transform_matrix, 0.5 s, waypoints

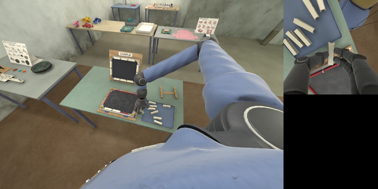R 513 -191 88, 0 3 -100, -37 93 3, 12, tips 0 -17 176, 15 17 178, -15 18 177. Base. Camera 126 -36 874, 56 -23 -80, -39 -92 0
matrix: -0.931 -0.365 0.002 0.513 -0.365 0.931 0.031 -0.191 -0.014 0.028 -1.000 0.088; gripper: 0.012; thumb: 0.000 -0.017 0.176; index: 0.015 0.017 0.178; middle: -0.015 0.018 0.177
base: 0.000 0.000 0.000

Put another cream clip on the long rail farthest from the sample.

matrix: -0.681 -0.732 -0.006 0.564 -0.732 0.681 0.035 -0.066 -0.021 0.028 -0.999 0.079; gripper: 0.000; thumb: 0.000 -0.008 0.172; index: 0.015 0.010 0.175; middle: -0.015 0.011 0.175
